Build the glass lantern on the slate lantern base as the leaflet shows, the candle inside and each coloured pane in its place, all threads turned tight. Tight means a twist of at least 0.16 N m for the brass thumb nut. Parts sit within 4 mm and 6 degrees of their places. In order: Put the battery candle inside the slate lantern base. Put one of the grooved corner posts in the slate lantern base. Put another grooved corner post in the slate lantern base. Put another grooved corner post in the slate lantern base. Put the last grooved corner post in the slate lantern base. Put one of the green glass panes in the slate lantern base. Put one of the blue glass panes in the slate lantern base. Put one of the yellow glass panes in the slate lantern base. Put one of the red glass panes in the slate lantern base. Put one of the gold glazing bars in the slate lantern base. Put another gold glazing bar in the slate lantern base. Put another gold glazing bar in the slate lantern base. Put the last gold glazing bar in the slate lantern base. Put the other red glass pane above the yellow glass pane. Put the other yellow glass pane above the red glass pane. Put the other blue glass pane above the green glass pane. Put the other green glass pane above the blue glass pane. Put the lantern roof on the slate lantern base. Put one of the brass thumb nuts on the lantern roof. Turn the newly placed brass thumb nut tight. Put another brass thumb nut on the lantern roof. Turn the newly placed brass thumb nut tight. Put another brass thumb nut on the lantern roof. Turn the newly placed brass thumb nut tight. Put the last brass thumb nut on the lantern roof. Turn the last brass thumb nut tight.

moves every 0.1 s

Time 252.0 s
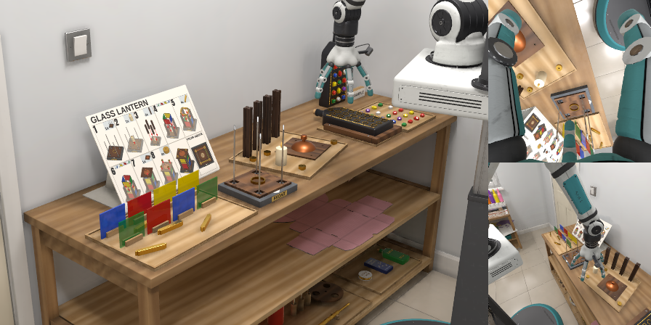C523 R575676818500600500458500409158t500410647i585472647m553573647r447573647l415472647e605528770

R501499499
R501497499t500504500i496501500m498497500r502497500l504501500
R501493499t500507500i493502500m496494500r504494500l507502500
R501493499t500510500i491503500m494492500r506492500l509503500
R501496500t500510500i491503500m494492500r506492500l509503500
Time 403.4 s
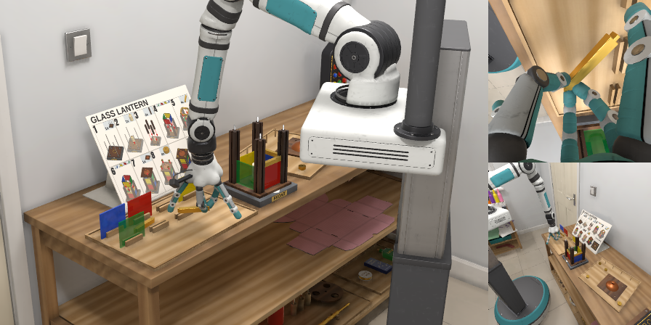C523 R473728713505599514526485596007t500489645i591471644m507509645r493510645l401468641e494568688

R514520500501515500500
R508514500501508501500i498500501
R503507500
R501502499500501500500
hold
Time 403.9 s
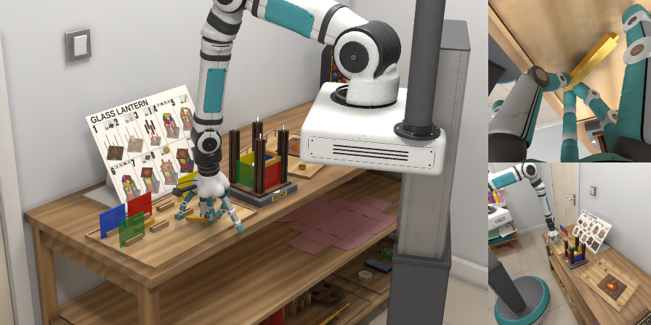C523 R477735713506599514540485590007t500489645i590471645m507509645r493510645l401468641e493574690

hold
R501499500
R502501501
R502503502
R503504502
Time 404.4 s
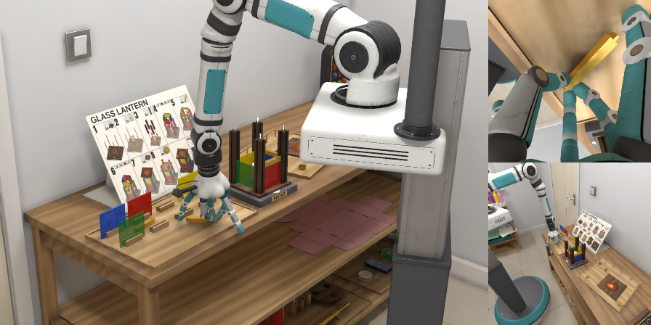C523 R477736713507599514540485590007t500489645i589471645m507509645r493510645l401468641e493575690

R503504502
R503504502
R503504502
R503503502
hold
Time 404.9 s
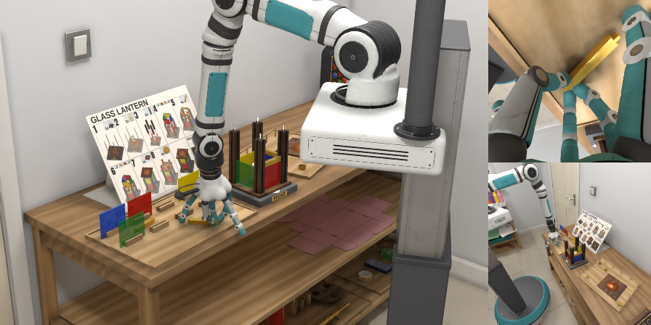C523 R478738714507599514540485590007t500489645i589471645m507509645r493510645l401468641e494577692

hold
Rt500524482m486481484r513482486
Rt500511494m494491494r506492495
Rt500499500m500499500r500499500
Rm500501500r500500499
Rt500500499r500501499
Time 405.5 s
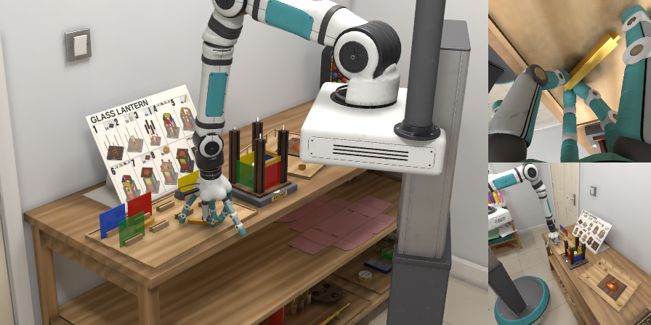C523 R478738714507599514540485590011t500486646i589471645m508510646r492511645l401468641e494577692

Rt500501499m500501499r500501499
Rt500499499m501501499r499502499
Rt500498499m502502499r498502500
Rt500498499
Rt500499500m501501500r499500500
Rt500498501i511496493m502503501r499501501l494498495
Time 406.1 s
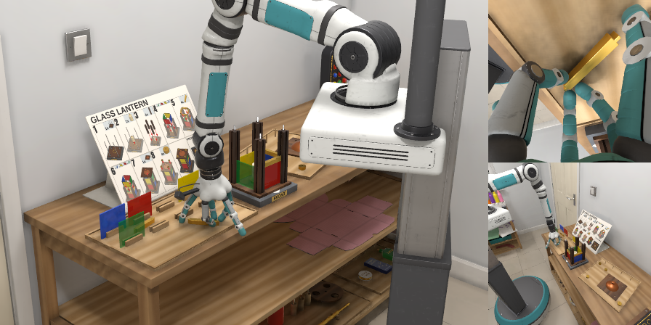C523 R478738714507599514540485590016t500484644i589471645m509513645r490514645l401468641e494577692

Rt500497502i516495490m502503502l491497493
Ri518495488r499502502l493497495
Rt500498501i514496490l494498495
Ri509497493r499501501l493497494
Rl493498494
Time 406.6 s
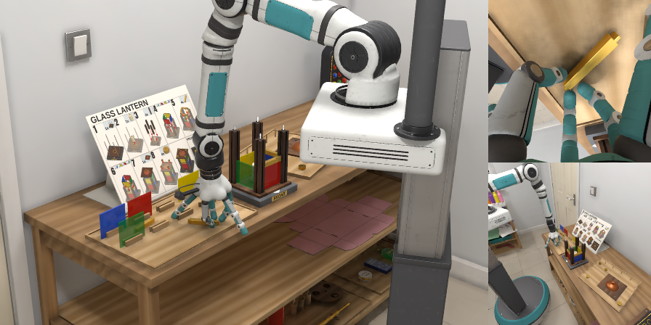C523 R478738714507599514540485590022t500481646i611464631m511515646r489516647l393465634e494577692

hold
Rt500499501
R501493500
R501485500
R500482500500499500500
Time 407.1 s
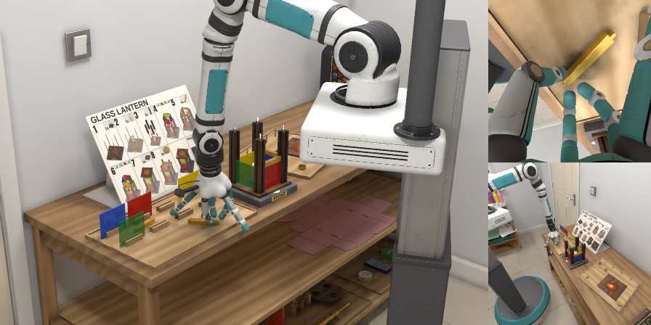C523 R478735715506599514540485590023t500480647i612463630m511515646r489516647l388464630e494574691

R500483499499498500500
R497488500497494501500i500500499
R494494502496489501500m501501500
R493498502495486501500i501500499
R492499502494485501500
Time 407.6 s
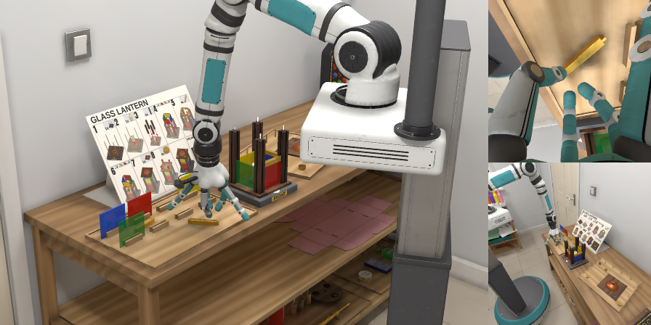C523 R476730715504599509526490596023t500480647i609464632m512516646r489516647l388464630e496570692

R491500502494484501500i502499498
R490501502495483502500i504499496
R492502502495485502500
R494502502496488501500
R496501501498493501500
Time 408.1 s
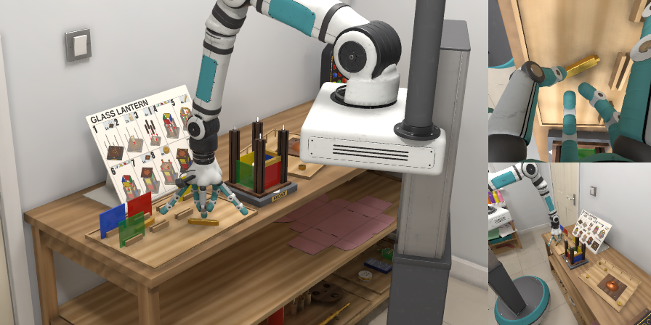C523 R471731716500600501500499600024t500480647i610464631m512516646r489516647l388464630e497573694

hold
hold
hold
R501504500
R501509499
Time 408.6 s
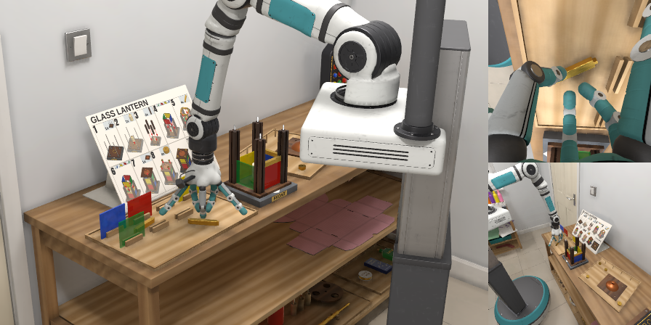C523 R470732716500600500498500600024t500480647i611464631m512516646r489516647l388464630e497573695

R501513499
R500513500t500503499i502499498m499499500r501498500
R501511500t500506499m497496500r503496500
R500507500r503496500
R501504499t500505500m497496500r503496500
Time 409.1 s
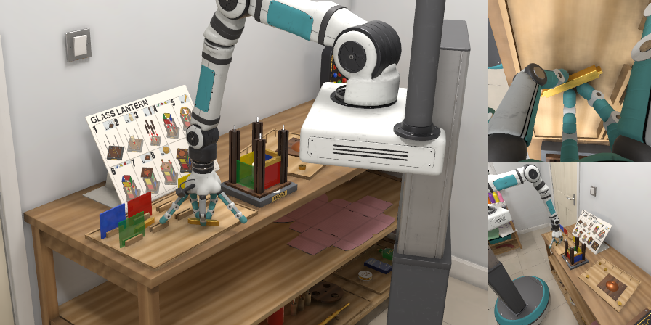C523 R470738716500600500498500600018t500484646i611464631m511514647r490514647l388464630e496579695

Rt500504501m497496500r503496500
Rt500506497m497495497r503496497
Rt500518487i499500501m490486489r510487489l502501502
Rt500526478i496501504m486479482r514480482l506502505
Rt500524481i493502506m488482485r512481485l508502506
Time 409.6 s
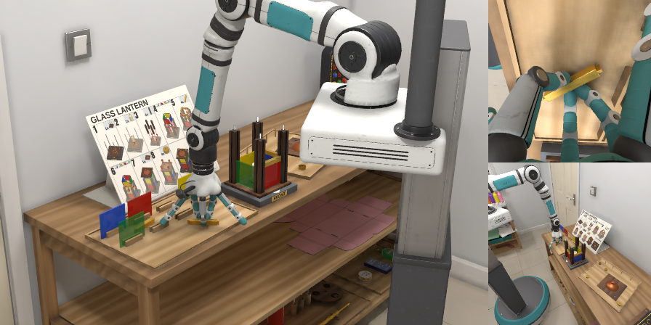C523 R470739716500600500498500600008t500488645i610464632m507511645r494510645l390465632e496580695

Rt500527478i493502506m487480483r513479482l506502505
Rt500527478i494502505m487479482r513478481l506502505
R501497500i495502503l506502504
R501490500i497501502l506502504
R501481500500501500500i498501502l504501503
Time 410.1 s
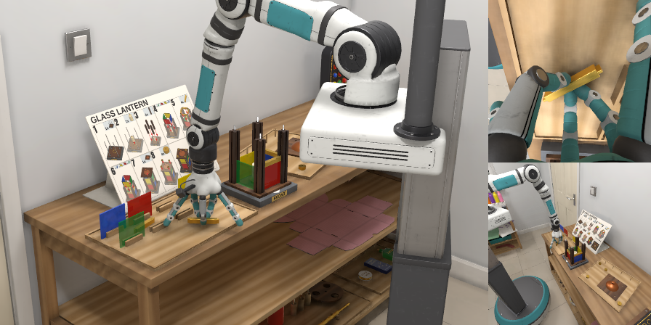C523 R470737716500600500498500600007t500489644i600467639m507510645r494510645l400468640e496578695

R503472504i495502503r512477481l506502503
R507466510500502500500i497501502l505501503
R513462519500508500500i499500500l502500501
R518460527499516500500i504498497l503501501
R521460532499524500500
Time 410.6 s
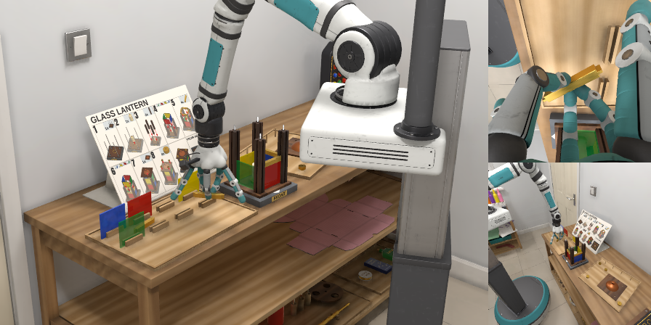C523 R475719724500600500511500599007t500489645i594469644m506510645r494510645l405469643e504563697

R522462535500531500500
R523463535500534499500i505499497m488478483l503501502
R524464536500533499500
R524465537500526500500
R524466537500518500500r511476481l501500500
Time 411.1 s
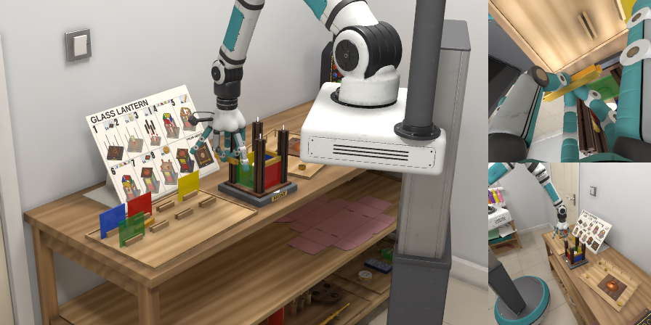C523 R487700743499600500563501578007t500489645i599468641m507510645r494510645l410471645e519550701

R524466538500509499500
R524467537
R522471534
R519476528
R514485520
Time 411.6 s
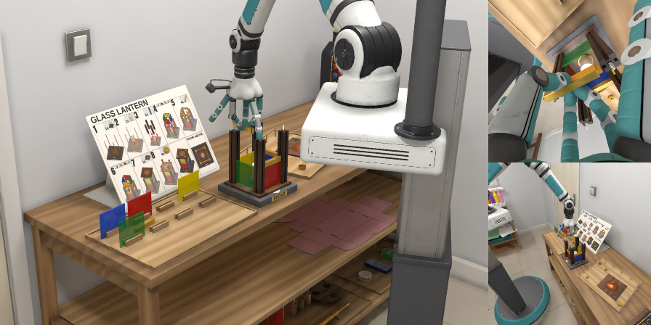C523 R498684763500600499569501573007t500489645i599468640m506510645r494510645l410471645e530544704

R510493513
R505503506t500528477m489478482r510476481l501500500
R502508501
R500507498
hold
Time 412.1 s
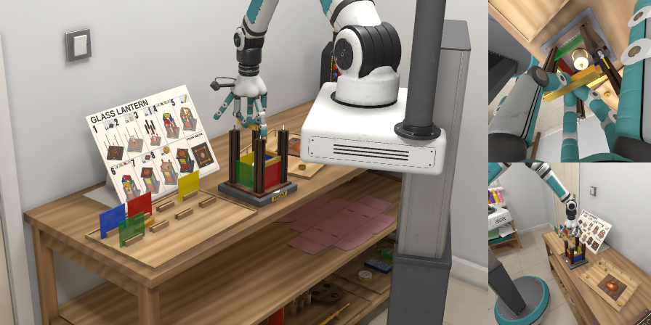C523 R501685766500600499569500573007t500489645i599468640m506510645r494510645l411471645e531546706

hold
hold
Rm490477483r509475481
hold
R501499498
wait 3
R501500499
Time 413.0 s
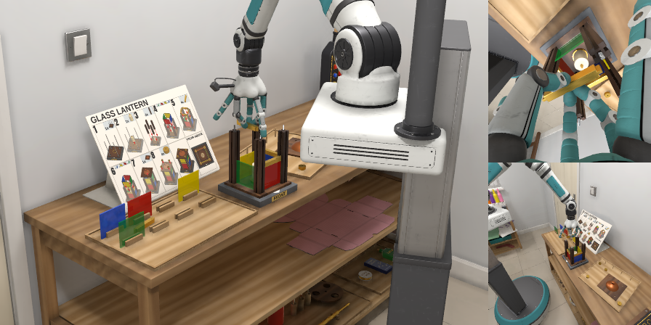C523 R501685766500600500569500573007t500489645i599468640m507510645r494509645l411471645e531546706

R501502499501498499500
R500504498
R500504498500497499500
R501504498500497498500m491478484r508475482
R501505499
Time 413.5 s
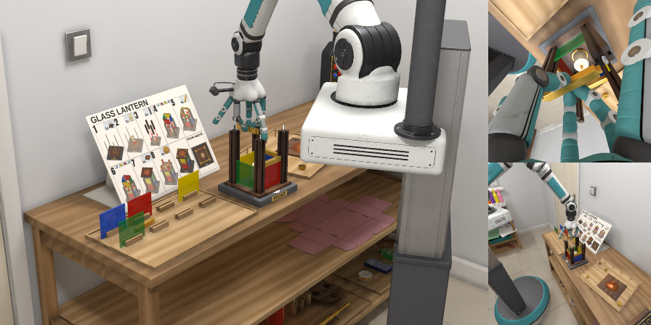C523 R501688766503600500565498576007t500488645i599468640m507510645r494509645l411471645e530548706

R501505499
R501504499
R501504499
R500504499
R500505499
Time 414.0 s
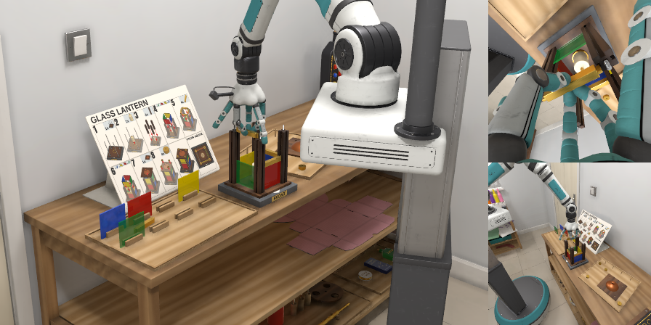C523 R501691766503600500565498576007t500488645i599468640m507510645r494509645l411471645e529550708

R501505499
R501504498
Rm492477484
R501499499
hold
hold
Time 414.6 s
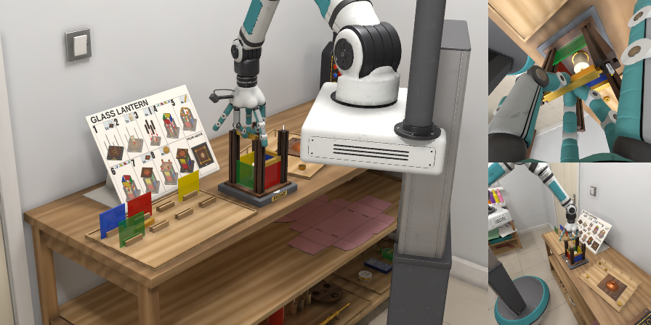C523 R501693766503600500565498576007t500488645i599468640m507510645r494509645l411471645e529551708

R500506499501500500500
R500515498502500499500
R500525498503500497500
R500531498504500497500
R500531498504500497500t500528476m493478484r507475482
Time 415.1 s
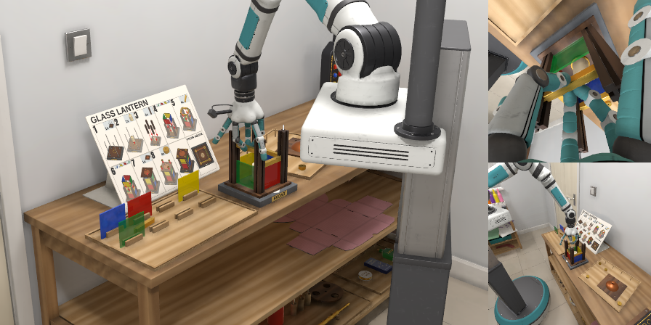C523 R500705766507600505565492576007t500488645i599468640m507510645r494509645l411471645e526558711

R501526499504500498500
R501519499
R500512498501500499500t500523483m494483489r509483487
R500508499t500508495m498494497r502493496
R500506499t500499500m500501500r499500500
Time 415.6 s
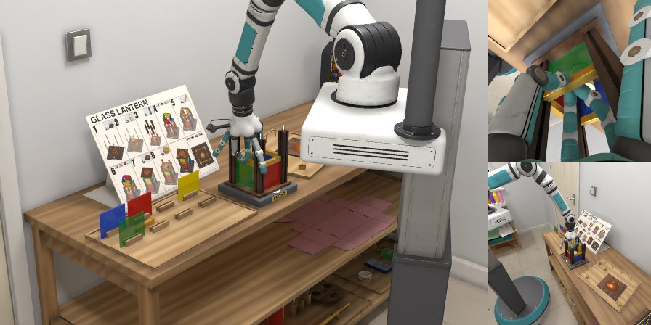C523 R500714766509599507565489575009t500487645i599468640m507510645r494510645l411471645e523565713

R501504499r499500500
Rm501500500r499500500
Rt500500499m501500500r499500500
Rt500499500i501500499m502501500r498501500l498500499
Rr498501499
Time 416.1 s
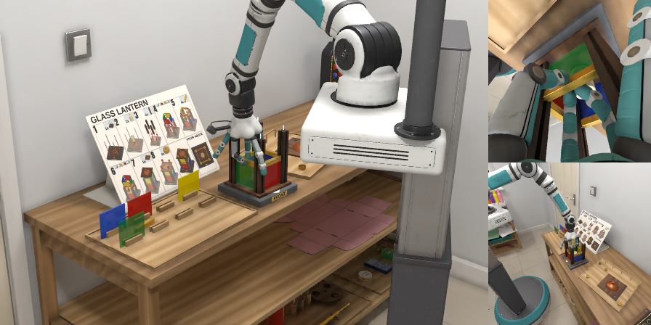C523 R500714766509599507565489575013t500485645i599468641m509512645r492512646l411471645e523566713

Rt500499500m501501499
R501497499r500501500
R501489499
R501479499i505498496m500500501r500501500l497499499
R501466498t500499501i507497495m501501502r499501501l490496494
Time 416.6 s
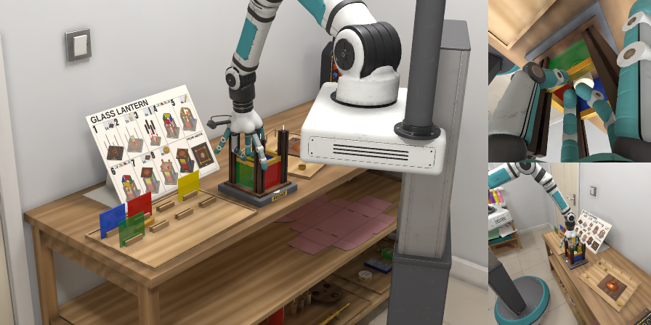C523 R501710766509599507565489575015t500484645i596469642m509513645r491513645l409470644e523563712

R500457499t500498501i513495490r498502501l487496492
R500455499t500497501i511496491m501502501l487496492
R501459498t500498501i506498495l490497493
R499469498500499500500i504499497l492497494
R495480496500497500500t500500501i508498493m500499500r500499500l493498494
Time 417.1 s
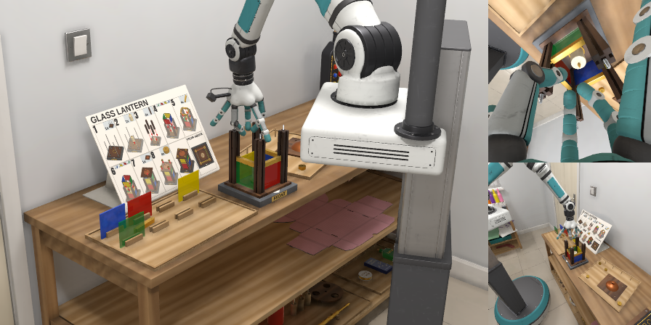C523 R500688765508599508564488576021t500481646i605466636m510515646r490515646l391465633e527548705

R487491492499492500500t500502499m499498499r501498499
R479499486498487500500t500509495i504499497m495493496r505493496l501500501
R469506480498481500500t500502499i504499496m499499500r501499500l499500499
R461510476498476501500t500506497i501500499m497495497r503496497l503501502
R456513473498473501500t500510495i497501502m495492495r505493495l506502505
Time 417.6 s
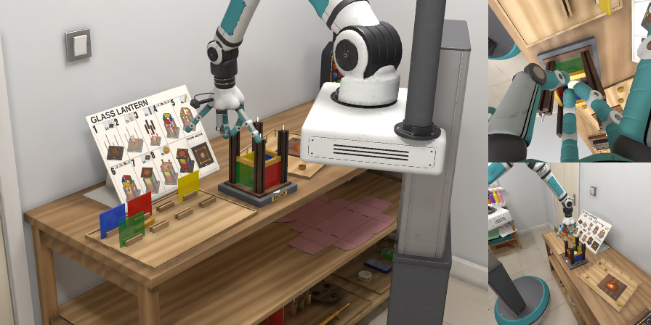C523 R484691756506600507536491593009t500488643i611464631m508510644r493510644l390464632e521548701

R455515472499471501500t500496503i501499498m502503502r498503502l498499498
R455516471499471502500t500497502i501499499m500502501r499502502l498499498
R455517471499471502500t500491505i504499497m503506504r497506504l495498496
R454517472499471502500
R454518472499472501500
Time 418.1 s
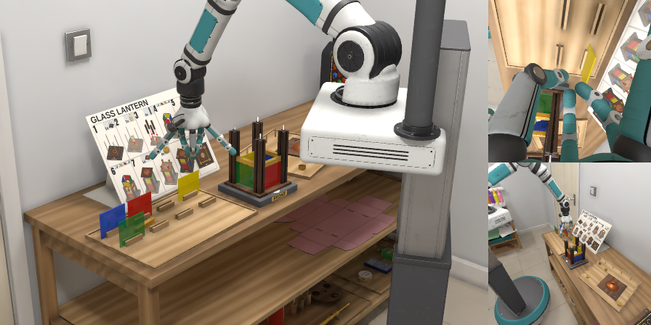C523 R459700740500600507482493598016t500484646i613464629m509513646r491513646l387463629e507556695

R455518472500472501500
R455518472500472502500
R456518473500472502500
R457519474501473502500
R462517476501476502500
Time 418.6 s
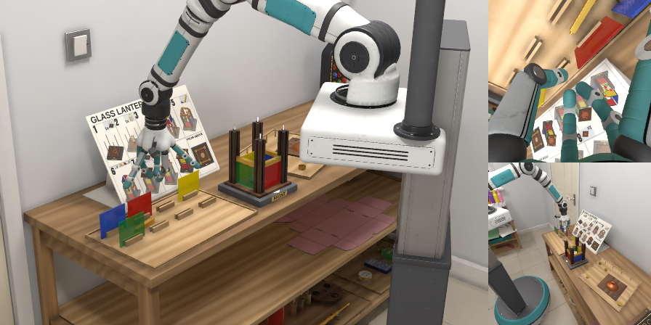C523 R434711725495600506436492576017t500483647i613464629m510513647r490513646l387463629e494568687

R468515480501480502500
R478511486500486501500
R487510491500491501500
R494510496
R499512499500499501500
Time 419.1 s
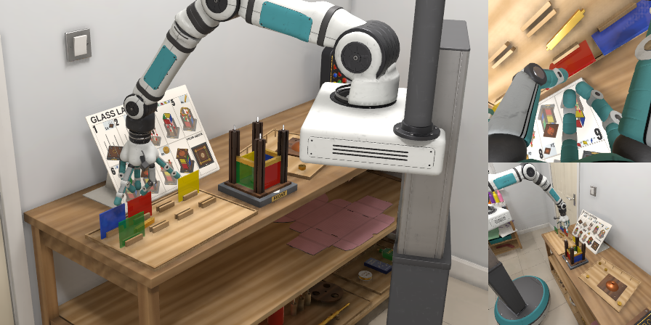C523 R425718720493600506422491562017t500483647i613464629m510513647r490513646l387463629e488577683

R501507500
R502502500500500500500
hold
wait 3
R500499501
hold
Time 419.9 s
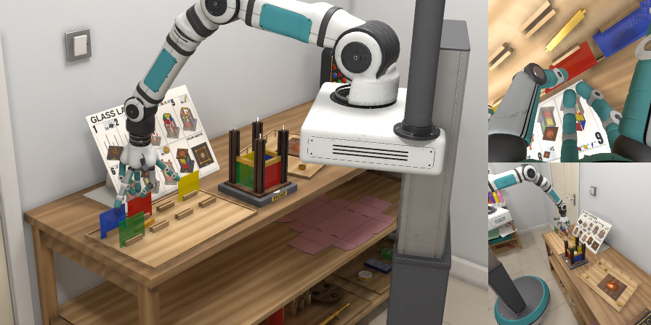C523 R425719720493600506422491562017t500483647i613464629m510513647r490513646l387463629e488579684

hold
hold
R502504500
R502510500
R501513500
R501514500t500502500m499499500r501499500
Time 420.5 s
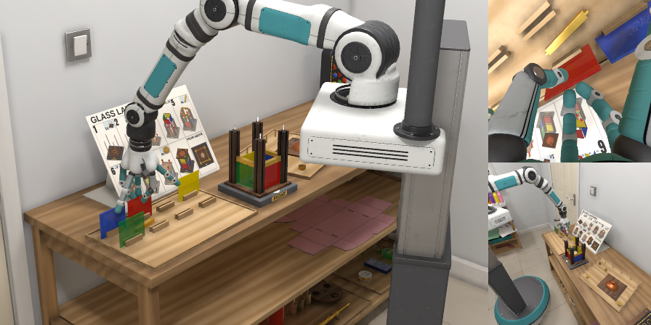C523 R425724720493600506422491562017t500483647i613464629m510513647r490513646l387463629e488583684

R501512500t500505500m497496500r503496500
R501509500t500505500
Rt500505500m497495500r503496500
Rt500505500m497495500r503496500
R501499499t500505500m496495500r503496500
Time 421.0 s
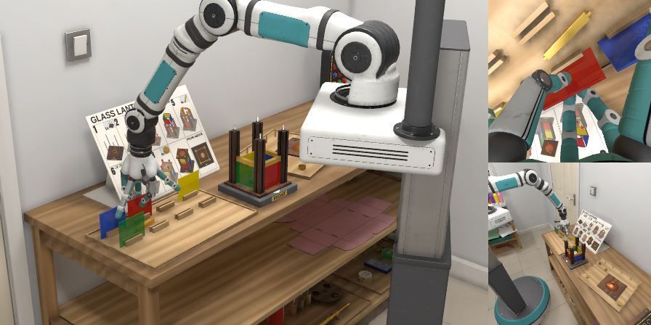C523 R425727720493600506422491562005t500490647i613464629m507508648r493509647l387463629e487586685

Rt500506500m495494502r504495501
Rt500502499m497497498r504495501
R501500500t500514491i498500502m490487489r509489491l502501502
Rt500525480i495501504m483478477r515480480l505502504
Rt500533471i493502506m480474472r519475472l506502506
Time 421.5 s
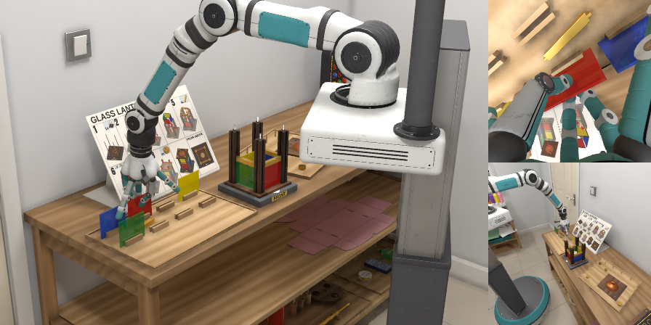C523 R425727720493600506422491562000t500493646i610464632m505507648r494507648l390464632e487586684

R501497500t500531473i494502505l506502505
R501489500t500529475i494502505m481474474r518475475l506502505
R501481500i494502505l506502505
R501476500i494502505l506502505
R502476500i494502504l506502504
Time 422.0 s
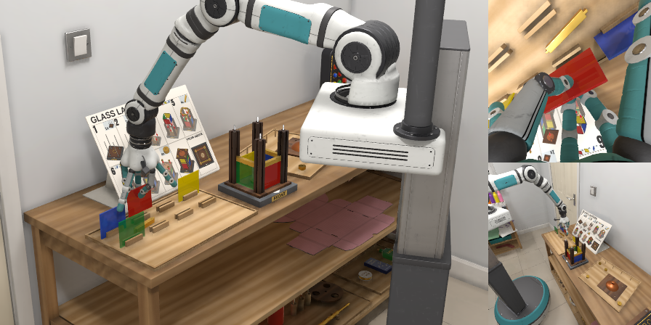C523 R426720720493600506422491562000t500494645i601467639m505507648r494507647l398467639e488581684

R508482504i497501502l503501502
R517488509
R528491516501500501500i498501501l503501501
R537490521
R544488524i497501501l504501502
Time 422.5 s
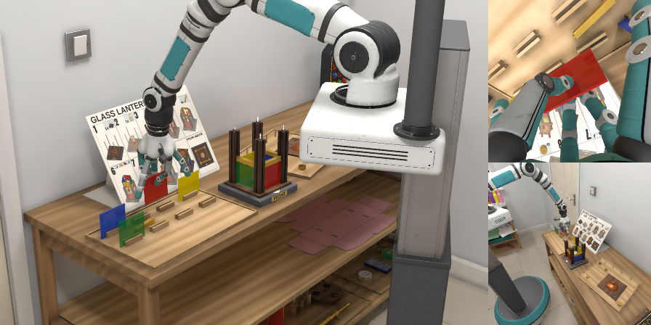C523 R439713728492599507422489562000t500494645i597469642m505507648r494507647l404469642e494571688

R547488526501500501500i497501502l505502503
R548489526i496501502l506502503
R548489526501501500500
R546490525501501500500
R541491522i498501501
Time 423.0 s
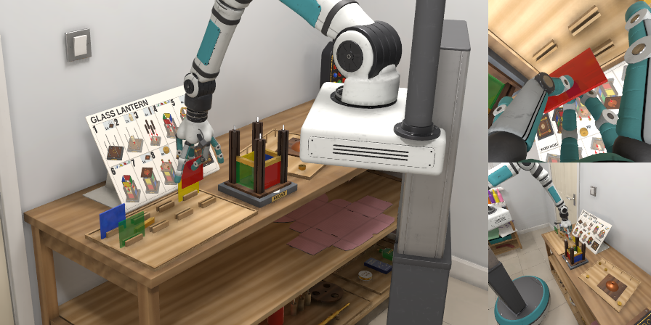C523 R463708742490599508423487562000t500494645i592470644m505507648r494507647l410471645e507560698

R532494517500500501500
R523498512
R512507506501500500500
R505517501i498500500r518475476
R501523499
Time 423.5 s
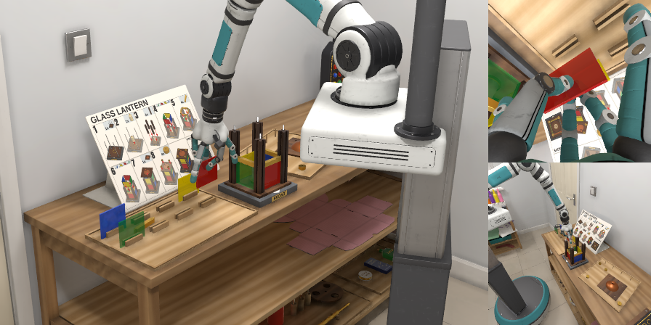C523 R472711747489599509423486562000t500494645i591471645m505507648r494507647l410471645e512561703

R500524499
R501520499
R501514499
R501507499
hold
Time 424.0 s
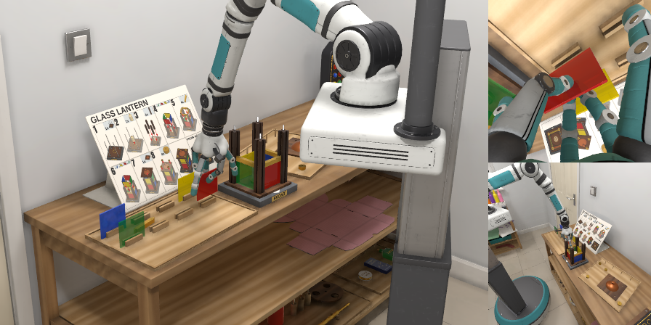C523 R472721747489599509423486562000t500494645i589471645m505507648r494507647l410471645e509569705

hold
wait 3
R501500499
R501501499499500501500
R501503499
R501504500
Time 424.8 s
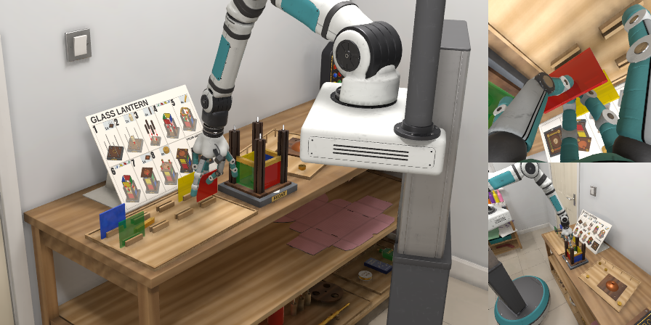C523 R472722747489599508423486562000t500494645i589471645m505507648r494507647l410471645e510570706

R501504499
R501505499
R501505499
R501505499
R501504500t500529474i500500501m481474475r518476476
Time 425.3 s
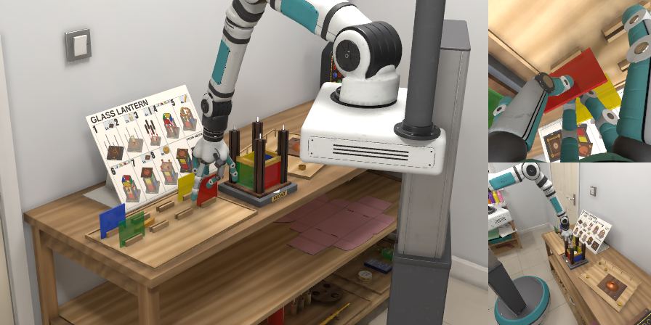C523 R472725747489599508423486562000t500494645i589471645m505507648r494508647l410471645e509572706

R501504499
R501504499
R501504499
hold
R501500499
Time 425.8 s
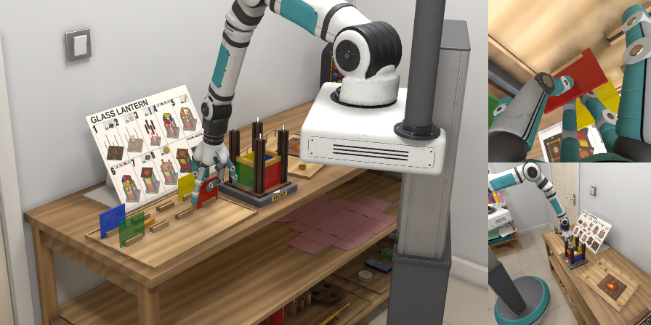C523 R472728747489599508423486562000t500495645i589471645m505508648r494508647l410471645e509575707

hold
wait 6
Rt500516489m490486489r510487490
R500499499t500501500m500499500r500499500
Rt500499500m500501500r499500500
Rr500500499
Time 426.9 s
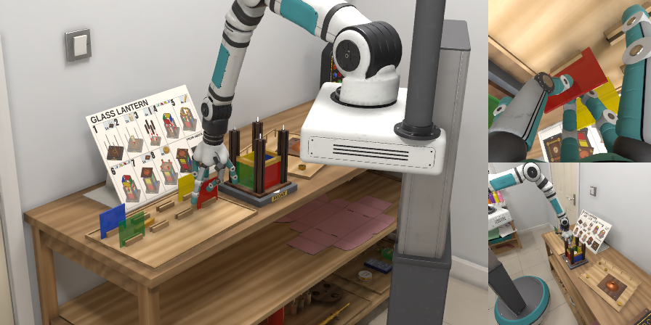C523 R472728747489599508423486562003t500494646i589471645m506509649r493509648l410471645e509575707

Rt500500499m500500499r500500499
Rt500500499r500500499
R501499499t500496499i502500499m502503499r498503499l498500499
Rt500492500i512496493m503503499l488496493
Rt500492501i513496492m502502499r499502499l484495491
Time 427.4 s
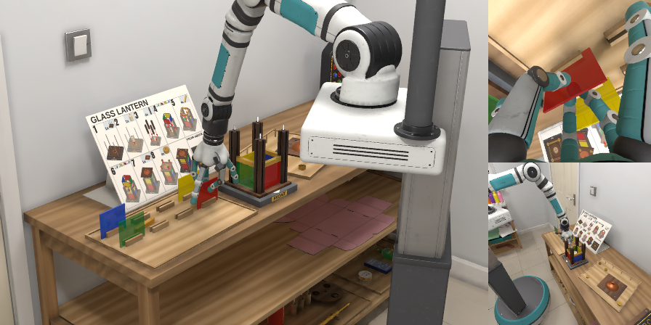C523 R472728747489599508423486562010t500489645i592470644m508512648r491512647l407470643e509575707

Rt500496501i513496492l485495490
R501495500t500500501i512496491l488496491
R501489500t500501501i510497491l495498496
R501482499t500496501i507498493m503503500r498503500l493497493
R501476499t500495500m503504499r497504500l496499496
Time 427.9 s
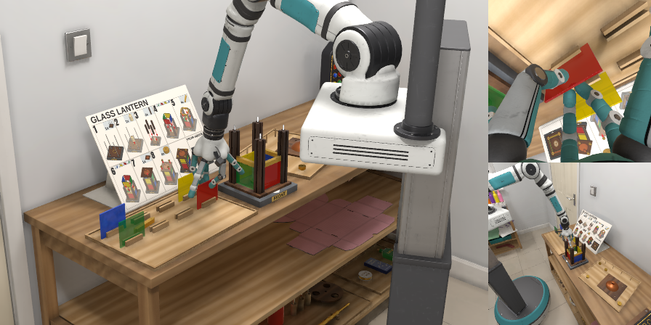C523 R472722747489599508423486562018t500483647i610464631m510513647r490514646l390464631e509571706

R500473499l497499497
R500473499i501500500
R501477499i500500501
R501483500i501500500
R501490499
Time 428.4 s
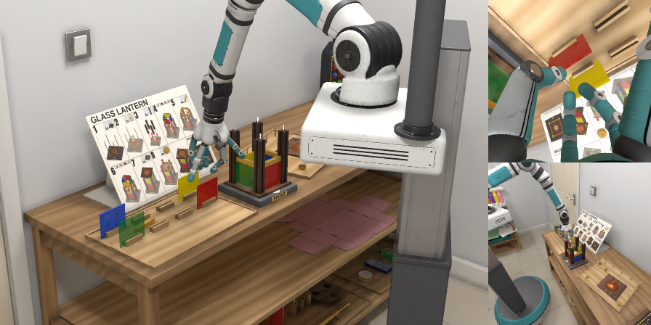C523 R472711747489599508423486562024t500480646i613464629m512516646r488516647l387463629e512561703

hold
hold
hold
B503503500
B511512500
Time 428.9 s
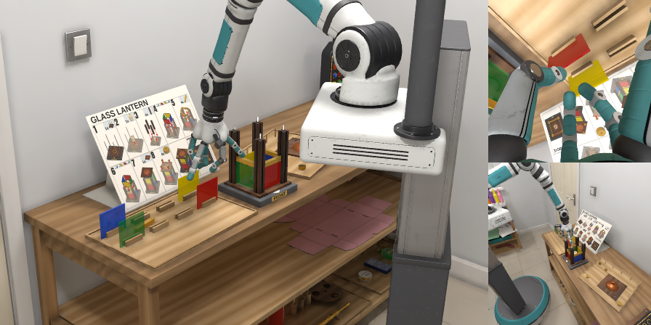C523 R471710746488599508423486562024t500480646i613464629m512516646r488516647l387463629e511560702

B522524500
B530532500
B531534500
B527529500
B517519500
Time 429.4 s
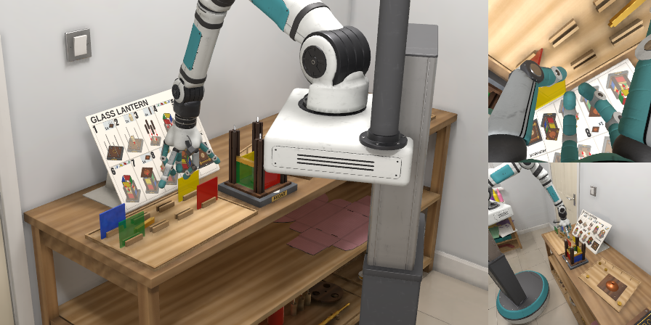C523 R452711733489599508423486562024t500480646i613464629m512516646r488516647l387463629e494560691

hold
hold
hold
hold
hold
